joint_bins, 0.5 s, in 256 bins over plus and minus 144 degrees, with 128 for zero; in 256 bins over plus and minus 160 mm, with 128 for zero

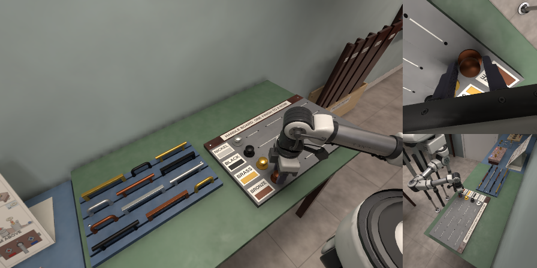R joints 103 81 -88 142 -94 97 167, 497 -157 49, 0 1 -100, -78 62 1, 42. Torso joints 620. Base. Camera 310 203 613, 63 -32 -71, -53 -85 -8

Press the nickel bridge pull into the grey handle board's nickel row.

128 129 130 128 130 129 128 71 128 128 128 128
